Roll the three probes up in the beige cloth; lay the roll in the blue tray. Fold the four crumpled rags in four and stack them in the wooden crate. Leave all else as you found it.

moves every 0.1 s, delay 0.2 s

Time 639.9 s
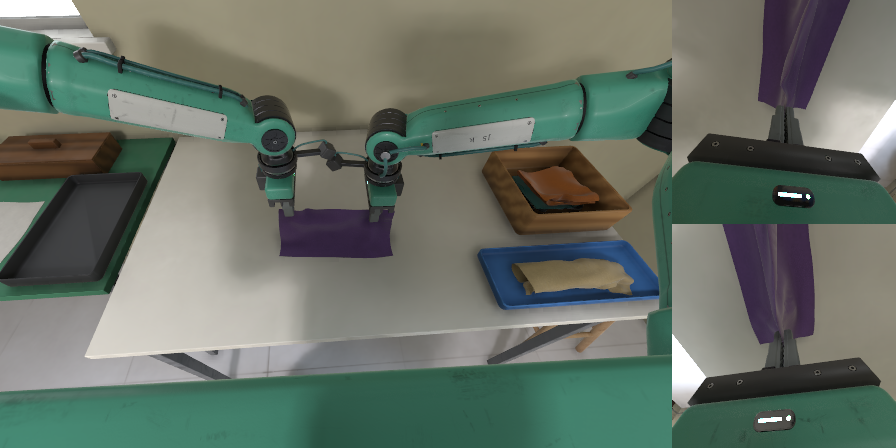C553 R524626350500600500497500600002e610544325 L476623348500600500505500400002e396528318 E497553

R502461498500499500500e503480493 L500469497e498486493
R501475498 L500479498e500490495
R500491498
hold
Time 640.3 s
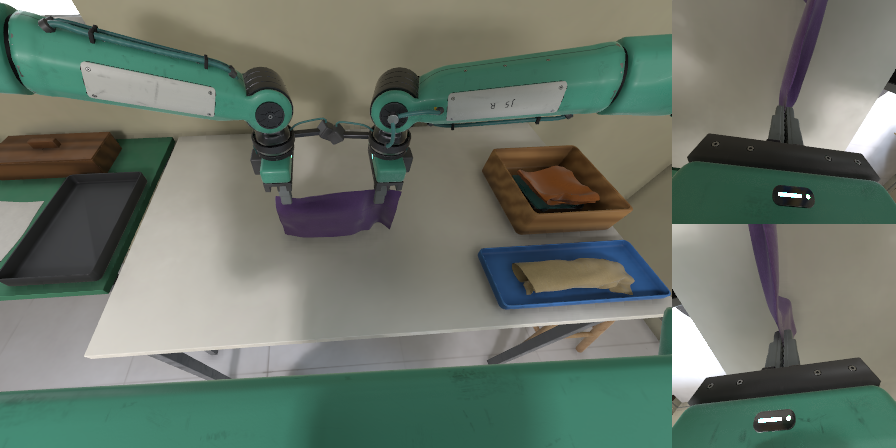C553 R525610350500600500496500600002e612536323 L477610348500600501505501400002e395522315 E497553

hold
R500499499
L500499498
L500499498
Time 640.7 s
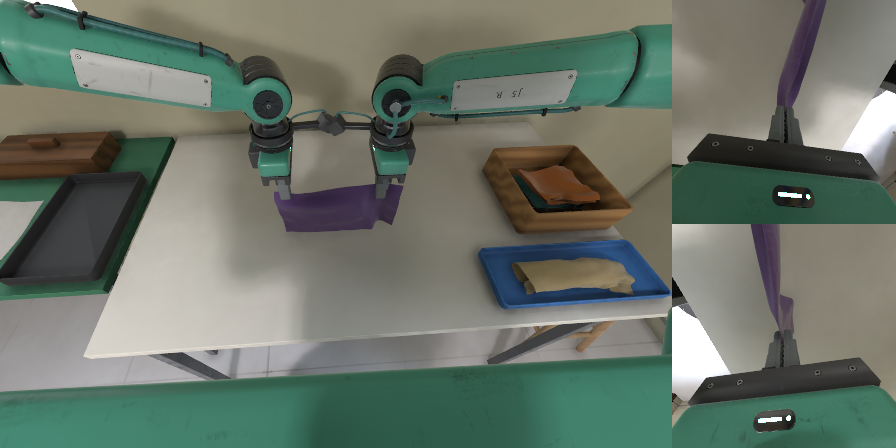C553 R524609350500600500495500600002e611535323 L477610348500600500505500400002e395522315 E497553

L501499498
hold
hold
hold
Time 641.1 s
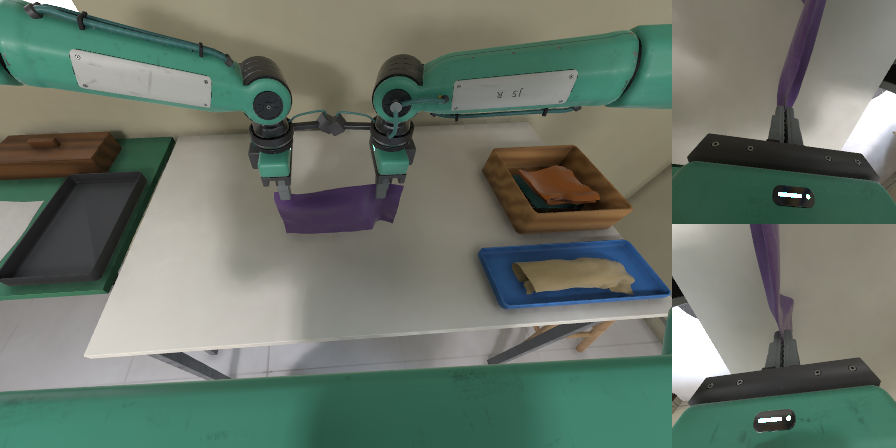C553 R525609350500600500495500600002e612535323 L477610347500600500505500400002e395522315 E497553

hold
hold
hold
hold
